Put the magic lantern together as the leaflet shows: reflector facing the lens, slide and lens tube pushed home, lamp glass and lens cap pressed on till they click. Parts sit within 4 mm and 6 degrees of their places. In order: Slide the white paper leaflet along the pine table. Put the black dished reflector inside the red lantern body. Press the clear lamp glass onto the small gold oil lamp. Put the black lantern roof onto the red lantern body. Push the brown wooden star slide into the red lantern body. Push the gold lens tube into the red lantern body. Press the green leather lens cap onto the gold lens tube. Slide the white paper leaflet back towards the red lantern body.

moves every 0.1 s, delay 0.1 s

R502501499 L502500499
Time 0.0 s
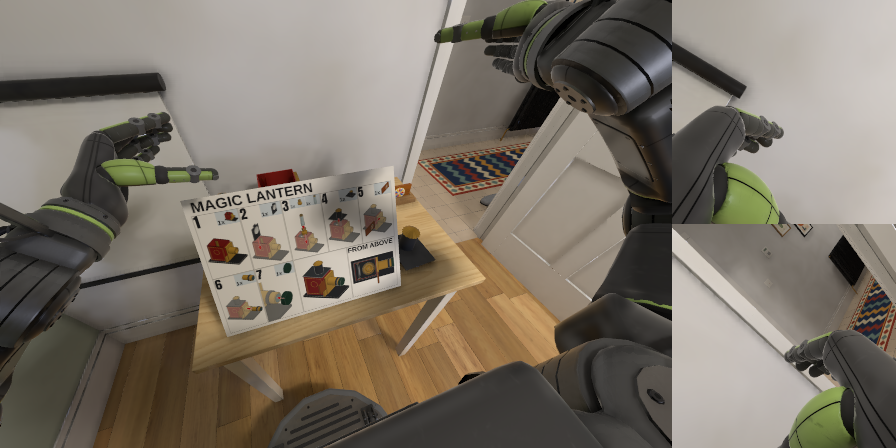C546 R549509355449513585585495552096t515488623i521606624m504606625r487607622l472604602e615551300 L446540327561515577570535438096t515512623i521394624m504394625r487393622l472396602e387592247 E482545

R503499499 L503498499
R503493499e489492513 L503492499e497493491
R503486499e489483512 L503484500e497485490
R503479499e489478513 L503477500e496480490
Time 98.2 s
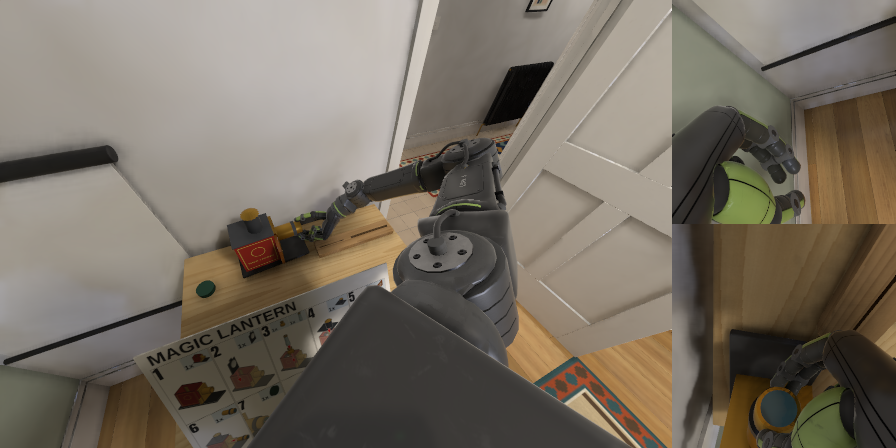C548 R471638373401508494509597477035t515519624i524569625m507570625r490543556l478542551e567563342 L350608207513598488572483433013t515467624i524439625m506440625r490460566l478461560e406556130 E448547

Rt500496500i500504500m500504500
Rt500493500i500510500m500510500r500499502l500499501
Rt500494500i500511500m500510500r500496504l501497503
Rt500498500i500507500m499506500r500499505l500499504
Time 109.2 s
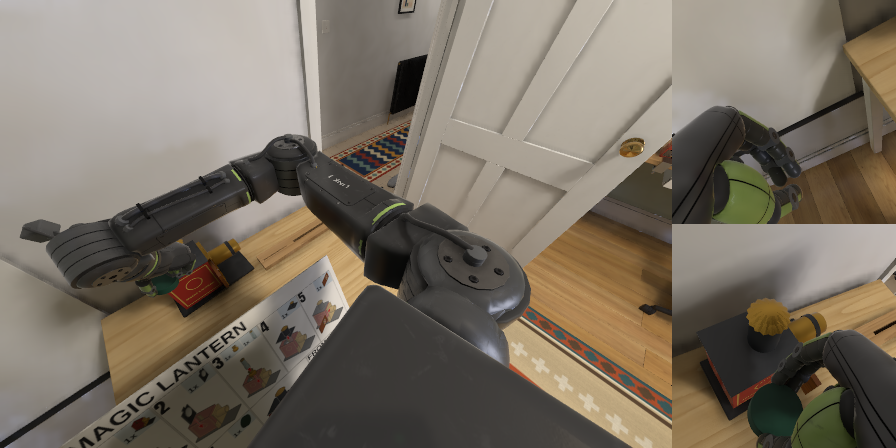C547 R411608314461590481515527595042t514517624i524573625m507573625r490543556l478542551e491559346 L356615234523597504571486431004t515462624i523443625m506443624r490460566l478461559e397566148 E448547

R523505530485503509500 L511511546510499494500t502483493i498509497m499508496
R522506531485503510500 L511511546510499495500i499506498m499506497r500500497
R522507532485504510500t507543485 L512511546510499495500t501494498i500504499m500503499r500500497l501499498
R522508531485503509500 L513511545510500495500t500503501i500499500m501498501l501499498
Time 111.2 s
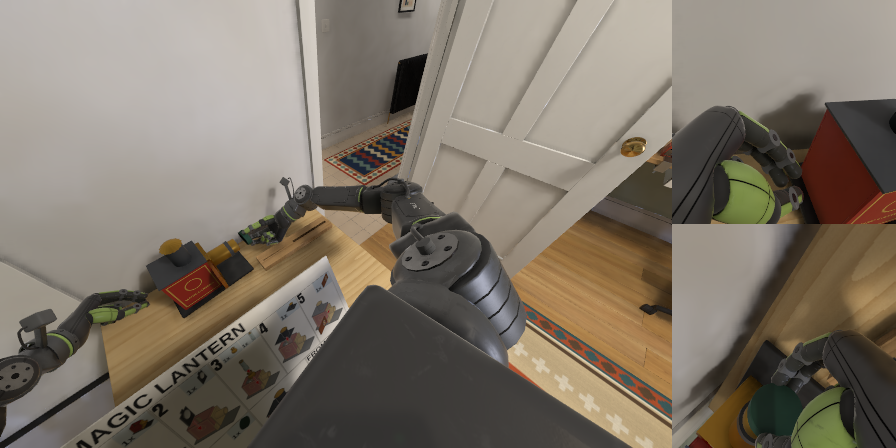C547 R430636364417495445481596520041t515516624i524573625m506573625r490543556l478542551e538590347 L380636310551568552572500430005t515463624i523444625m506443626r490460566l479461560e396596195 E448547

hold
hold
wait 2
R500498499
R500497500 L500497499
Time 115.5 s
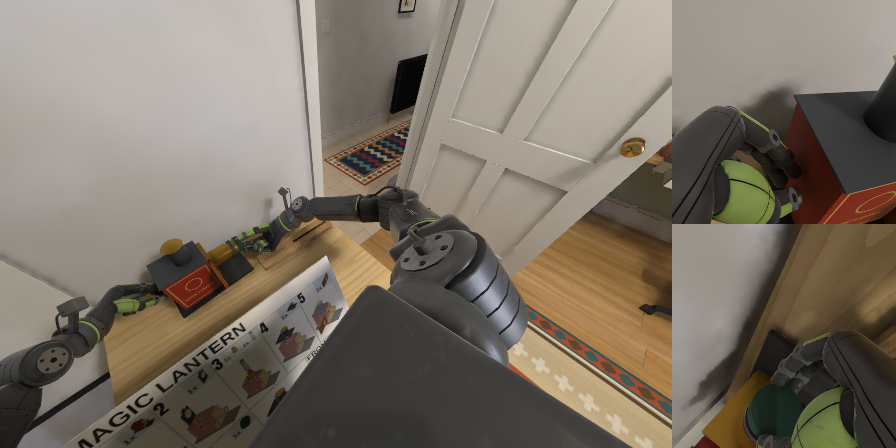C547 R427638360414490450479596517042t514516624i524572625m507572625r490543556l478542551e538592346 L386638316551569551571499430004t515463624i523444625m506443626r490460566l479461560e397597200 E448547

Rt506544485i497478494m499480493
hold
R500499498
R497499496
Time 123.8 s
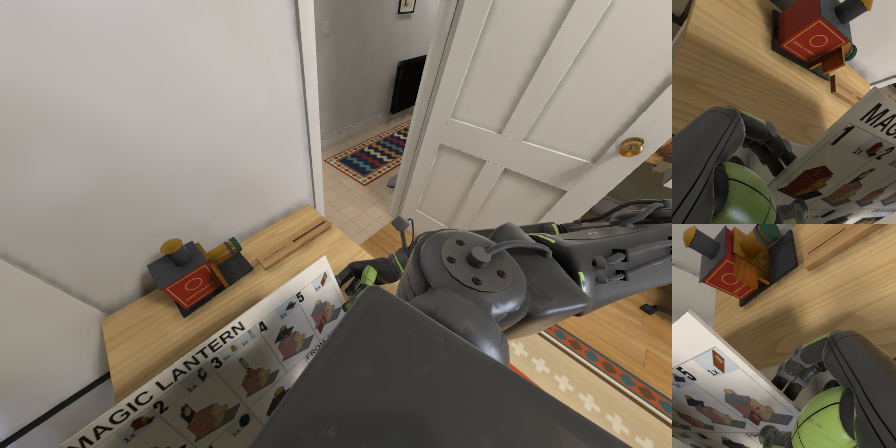C547 R501617303436522427442548565027t515524624i523567625m506566625r490540566l478539560e607558296 L428618238580521555558451435025t515474625i524434625m506434626r490460566l479461560e444602131 E448547

Rt500504500i500495500m500495500 Lt500495500i500505500m500506500
Rt500504500i500495500m500495500 Lt500495500i500505500m500506500
Rt500504500i500495500m500495500 Lt500495500i500505500m500506500
Rt500504500i500495500m500495500 Lt500495500i500505500m500506500
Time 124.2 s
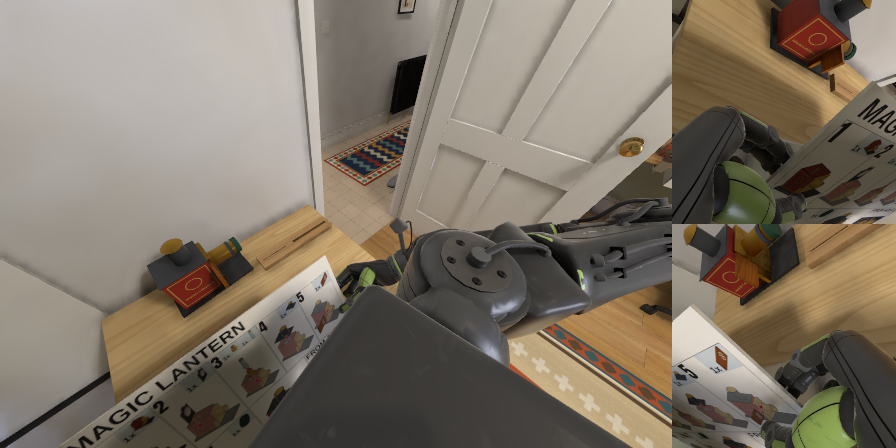C547 R501617303436522427442548566017t515528624i523561625m506560626r490540566l478539560e607558296 L429618239580521555558451435012t515468625i524440626m506442626r490460566l479461560e444602131 E448547

Rt500504500i500495500m500495500 Lt500495500i500506500m500501500
Rt500504500i500495500m500494500 Lt500494500i500506500m500499499
Rt500504500i500495500m500499499 Lt500494500i500505500
Rt500504500i500495500m500500499 Lt500494500i500503500
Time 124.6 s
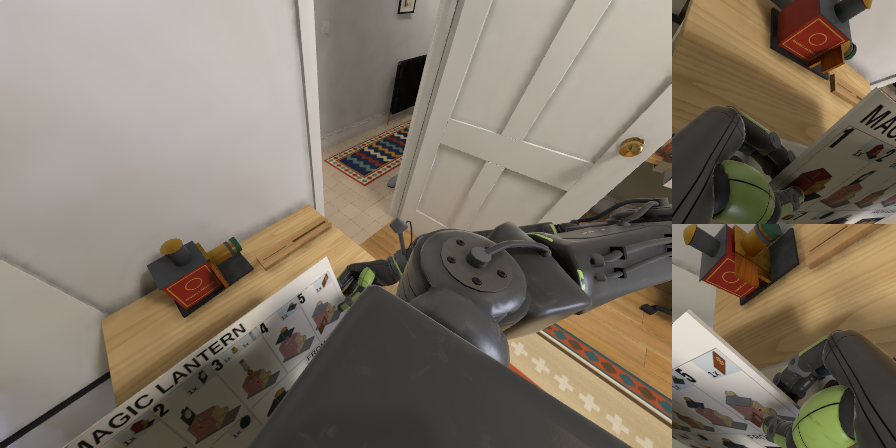C547 R501617303436522427442548566006t515533624i524555626m506554626r490540566l478539560e607558296 L429618239580521555558451435002t515462625i524446626m506444625r490460566l479461560e444602131 E448547

Rt500504500 Lt501490496i498506497m500506498r500500499l500500499
Rt500504500i500499499 Lt502480491i497512495m499511496r500500497l501500497
Lt503473486i495516492m499513494
Rt501509497i498493498m500496498r500500498l501500499 Lr500500497l501499497
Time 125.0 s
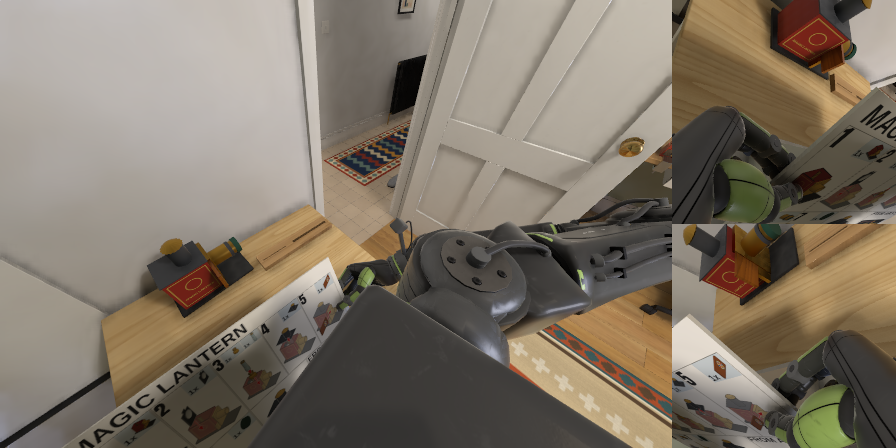C547 R501617303436522427442548566002t515537625i524552626m506555625r490540566l478539560e607558296 L429618239580521555558451435000t515460624i524447626m506447624r490460564l479461558e444602131 E448547

Rt502519493i497488496m499491496r500500497l501500497 Lt503473487i496517493m499511494r500500497l501500497
Rt503526488i496483493m499488494 Lr500500497l500500498
Rr500500497l501500497 Li502517493r500500497l500500498
Rt503526488i494484493r500500497
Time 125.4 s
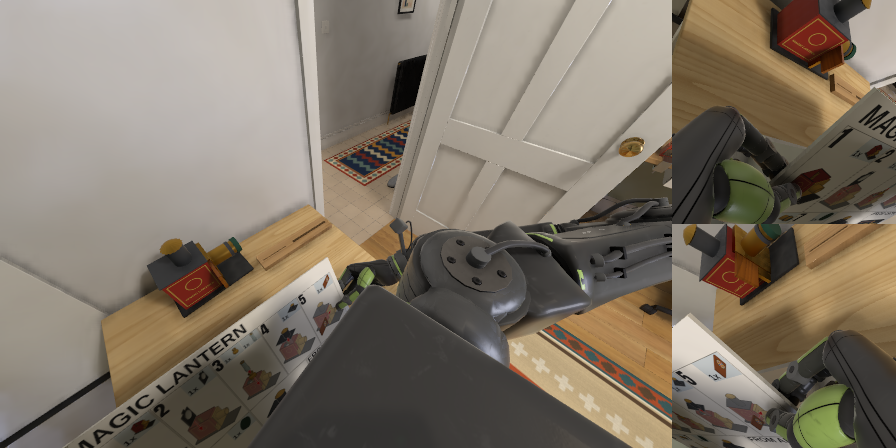C547 R501617303436522427442548566000t516539624i526550626m506551624r490540564l479539557e607558296 L429618239580521556558451435000t514460624i517448625m506448624r490460561l479461555e444602131 E448547

R499496503t502527487r500500497l501500498 L500496502i503517492r500500497l500499498
R496490506r500500497l500500498 L497490505
R491489512l500500498 L491489511
R483494520500499500500r500501497l500500498 L483494519t503473487i500515493r499499499l500499498
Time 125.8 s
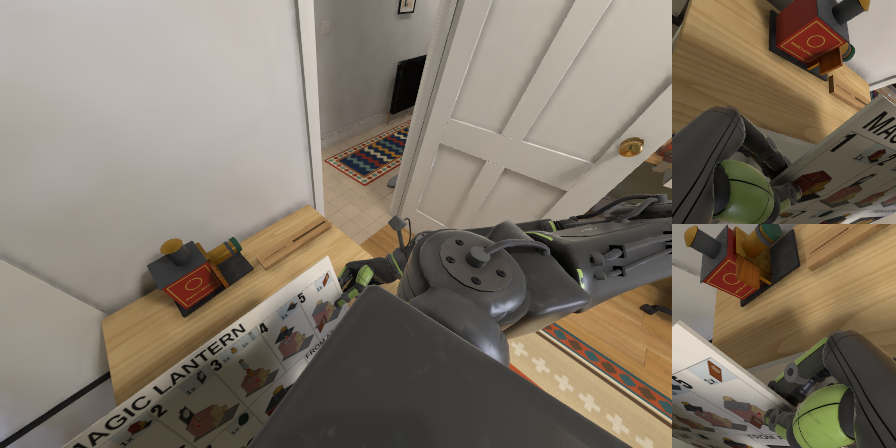C547 R500615304436522427442548566000t516538624i527549625m506551624r490540560l479539555e606556300 L427615240580521556558451435000t515460624i520448625m506447624r491460558l479460553e440602133 E448547

R478498526 L478498525
R477500528r500501498l500501498 L477499527
R479501525 L479500524t503473487i501516493r500499499
R482502520 L483502519
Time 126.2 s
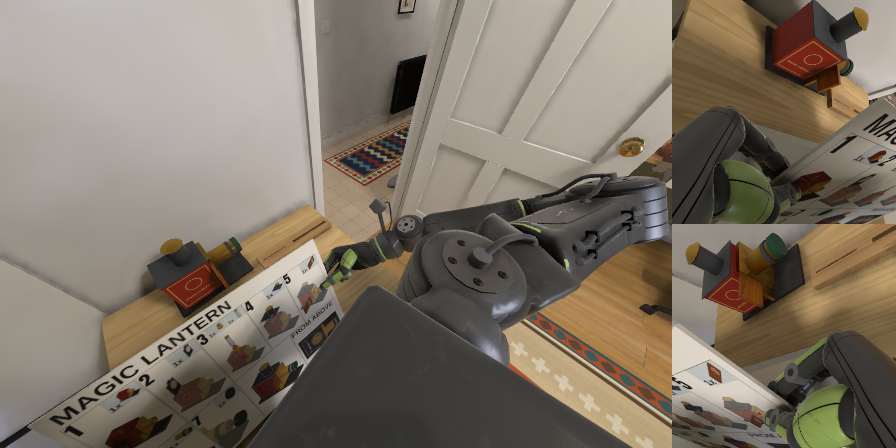C547 R490614315437522426441549565000t516538624i527549625m506551624r490541558l479540552e599559316 L418615251581521555558451435000t514460624i518448625m506447624r490459557l478459551e428606142 E448547

R489505513i492485493r499501499l500501499 L489504512t502473487i500515493m499512494r500498499l500499500
R496508506 L496507505500499500500i496509496
R501508501 L500507501
Rr500502499
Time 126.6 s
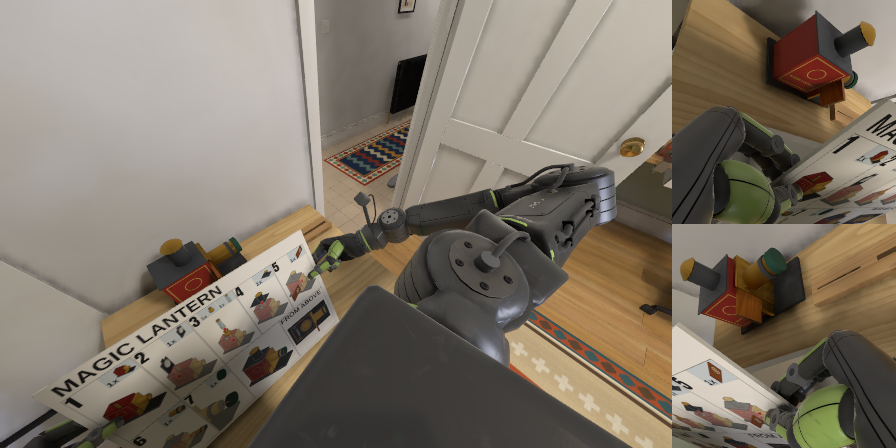C547 R485616320437522426441548565000t515539624i522551626m506551624r490542557l478541551e596561321 L413617255580521556558451435000t515460624i526448625m506448624r490457556l478458551e426609146 E448547

L501499500500500500500i496513494
hold
L501499500
Rt501514495i499491497m500495498 Lt501485495i497506498m499505498
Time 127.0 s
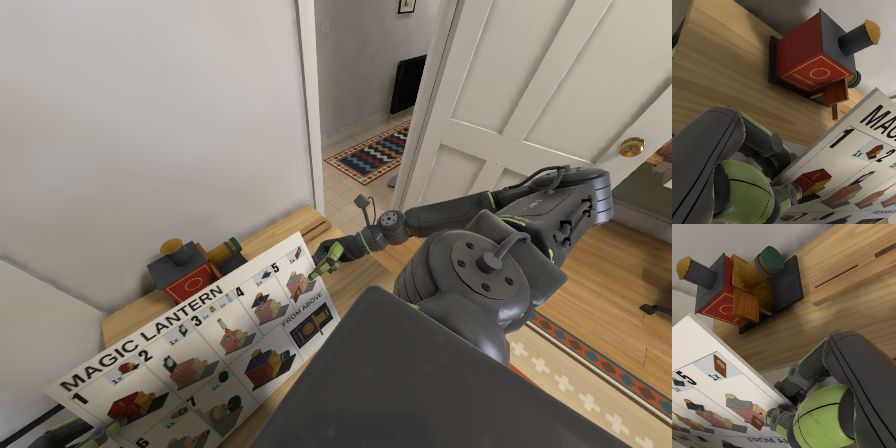C547 R485617320436522426441548565000t515538624i522551626m506551624r490543556l478541551e596561321 L413618255580521556558450436000t515461624i526448626m506448625r490457556l478458551e426609146 E448547

R502500500t500501500i500501500m500499500 Lt499500500i499500500m500500501
Rt500498500i500502500m500502500 L501498500t500502500i500498500m500498500
Rt500497499i499505500m500504499 Lt500504500i500496500m500496500
Rt500493499i500513500m500510500r500499502l500499501 Lt500507500i500489500m500491500r500501502l500501501
Rt500493500i501516499m500508501r500500504l501497503 Lt500507499i499490499r500501504l501502505
Rt500496501i502513500m500506502r500499504l501498505 Lt500504500i498494500l500501503
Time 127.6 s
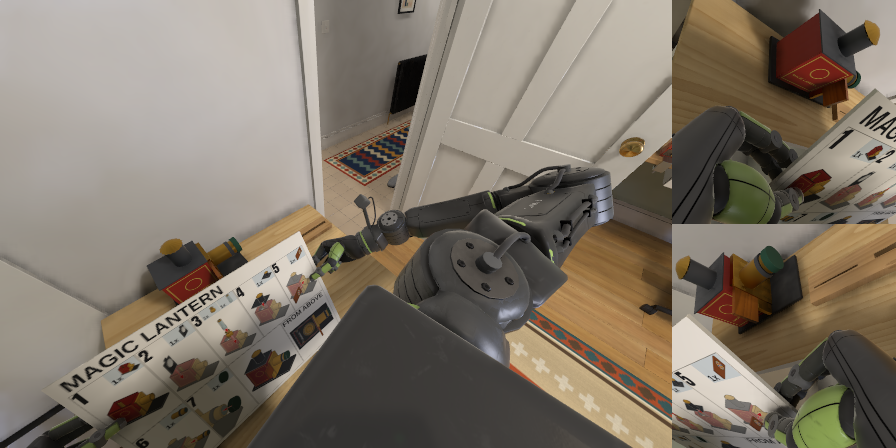C547 R485617320436522426441548565010t515532624i522557627m506558624r490542557l478541552e596561321 L413618255580521556558450435011t515467625i526440626m506441625r490458557l478458552e426609146 E448547

Rt500500501i502503499r500497504 Li498499500r500501506l501502505
Rr500498504l500500502 Lr500501505l500501504
Ri500496499r500499505l500500502 Lr500501505
Rt500501500 Lr500500502l500500502
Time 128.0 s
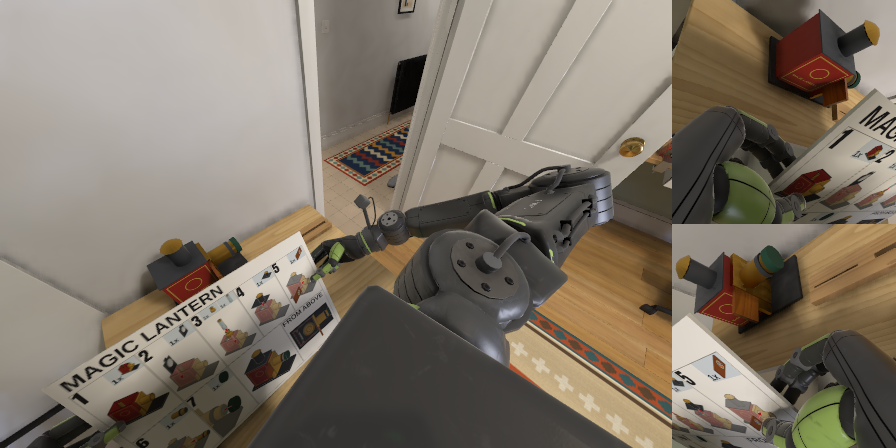C547 R485617320436522426441548565017t515530625i524564625m506562625r490540562l479539556e596561321 L413618255580521556558450435017t515469625i524437625m506438625r490459564l478461558e426609146 E448547

Rl501500502 Lr500500501
Rr500500501 Lr500500501l501500501
Rl500500502
hold
R501499499
hold
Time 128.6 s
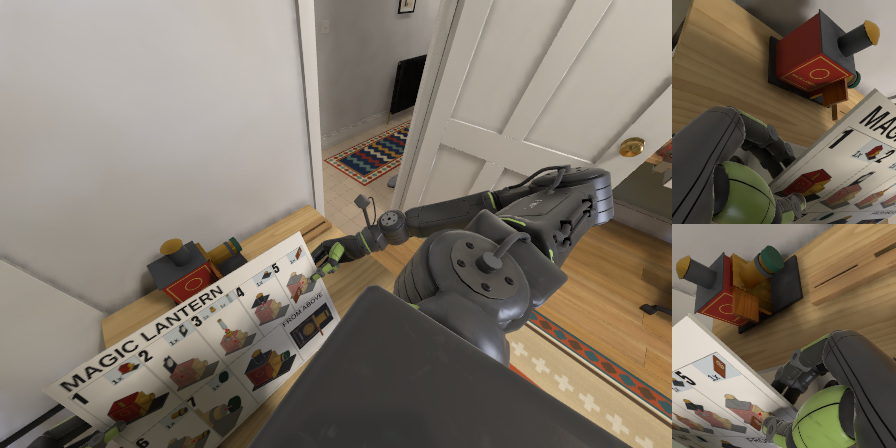C547 R485617320436522426441548565016t515531625i523562625m506562625r490540566l478539559e596561321 L413618255580521556558450435017t515469625i524437625m506438625r490460566l479461559e426609146 E448547

hold
hold
R508497508t500489500i500512500m500512500 L493497494t500511500i500488500m500488500
R515495516t500486500i500515500m500515500 L485495488t500514500i500485500m500485500
R518494519 L481494485i500488500
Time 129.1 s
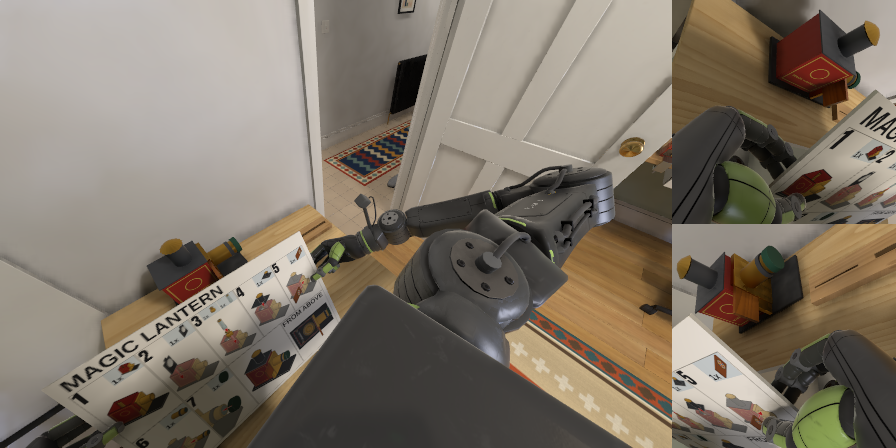C547 R487616322436522426441548565027t515526625i523568625m506568625r490540566l478539560e598561318 L411617253580521556558450435028t515474625i524431626m506432625r490460566l479461559e426607145 E448547

R519492519 L481492483
R523485516 L483484480
R527476511t500499500 L489475476e499487487
R526467499 L501467474e503485483
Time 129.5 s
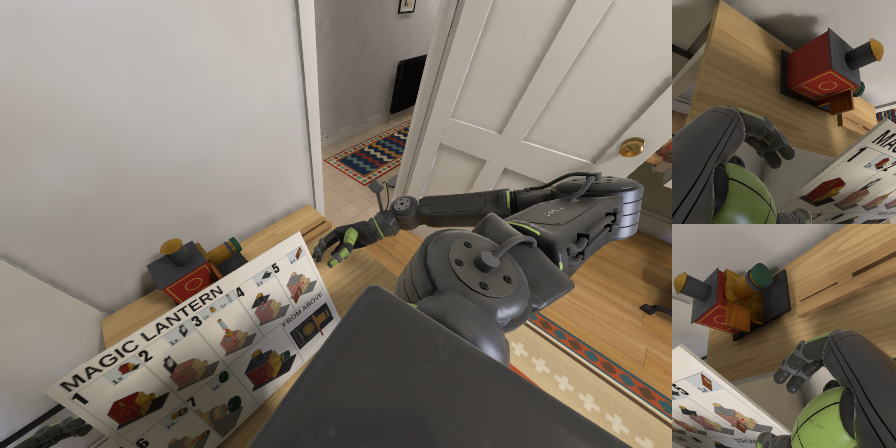C547 R497611329436523426442548565045t515517625i523577625m506577625r490540566l478539560e602559310 L403612245580521556558450436045t515483625i524423625m506423625r490460566l479461559e424602141 E448547

R523463488500499501500 L512464476
R518466484 L517466481
R514471484 L517471486
R510478488 L513478491
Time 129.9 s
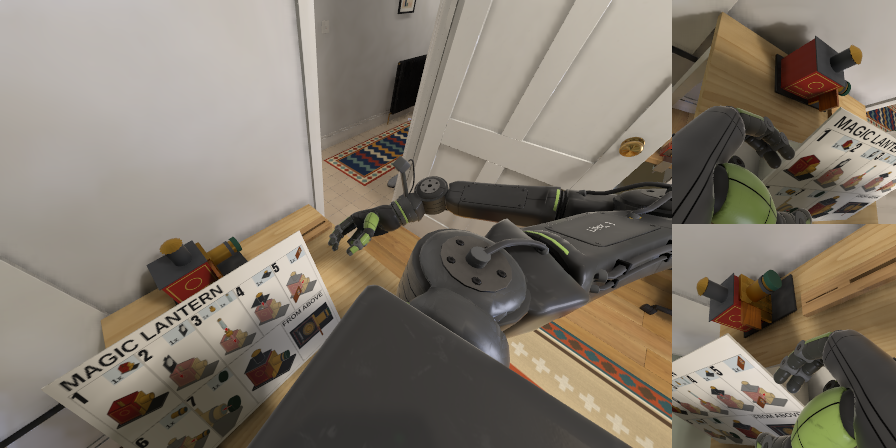C547 R505596325437523426441548565045t515517625i523577625m506577625r490540566l478539560e607554296 L407597236580522556558451436045t515483625i524423625m506423625r490460566l479461559e428596134 E448547

R508485493 L509484494
R504492497 L505492498
hold
R501500501
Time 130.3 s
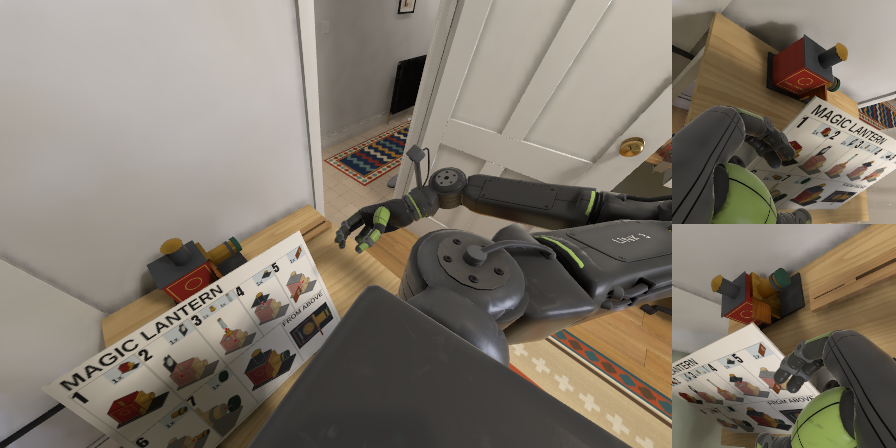C547 R508590322437523426441548565045t515517625i523577625m506577625r490540566l478539560e608553291 L410592233580521556558450436045t515483625i524423625m506423625r490460566l479461559e429595133 E448547

L501499500
hold
hold
hold
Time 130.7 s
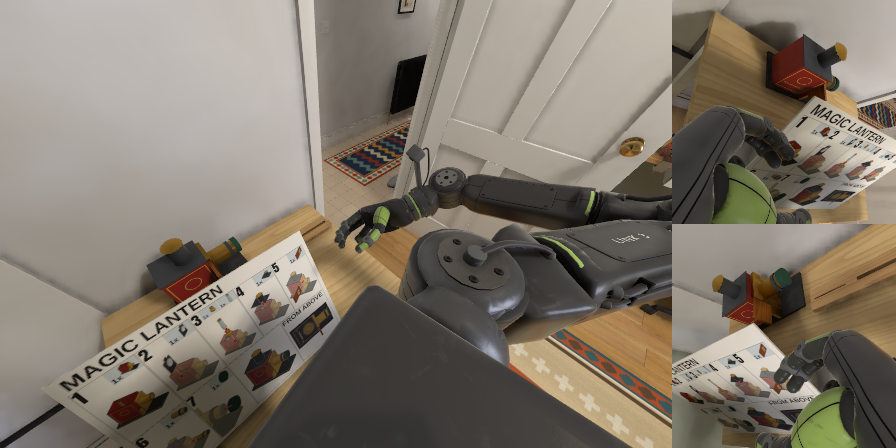C547 R508591322437523426441548565045t515517625i523577625m506577625r490540566l478539560e608553291 L410591233580521556558451435045t515483625i524423625m506423625r490460566l479461559e429595133 E448547

hold
hold
hold
hold
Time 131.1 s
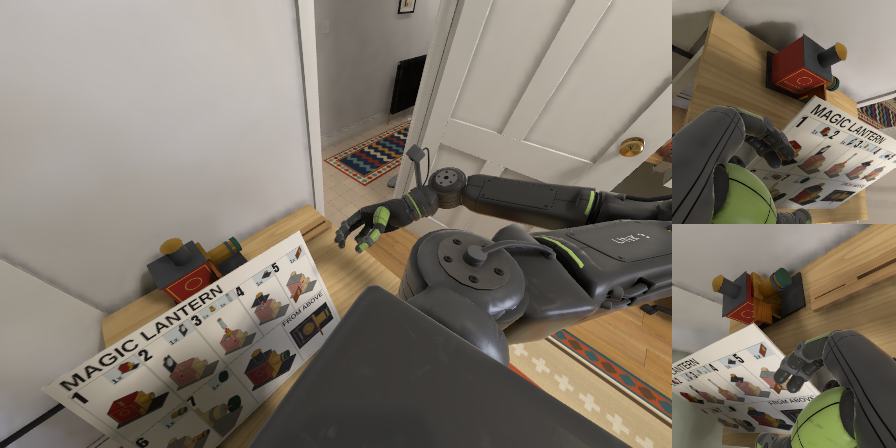C547 R508591322437523426441548565045t515517625i523577625m506577625r490540566l478539560e608553292 L410591233580521556558450435045t515483625i524423625m506423625r490460566l479461559e429595133 E448547

hold
hold
hold
hold
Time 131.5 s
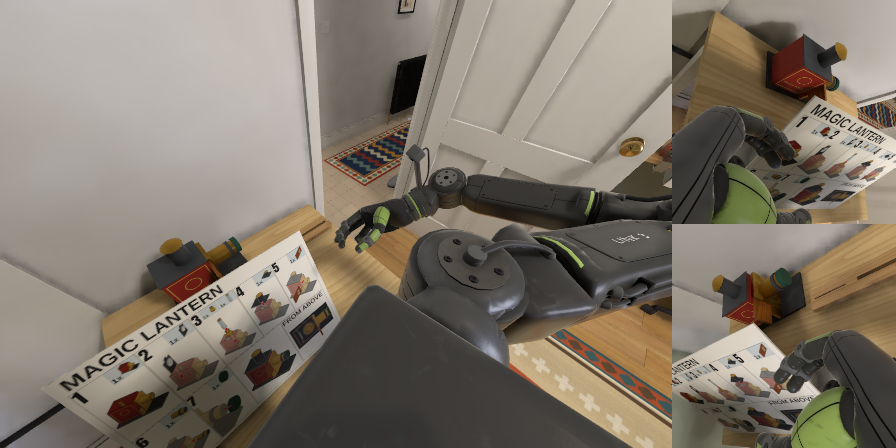C547 R508591322437523426441548565045t515517625i523577625m506577625r490540566l478539560e608553291 L410591233580521556558450435045t515483625i524423625m506423625r490460566l479461559e429595133 E448547

done
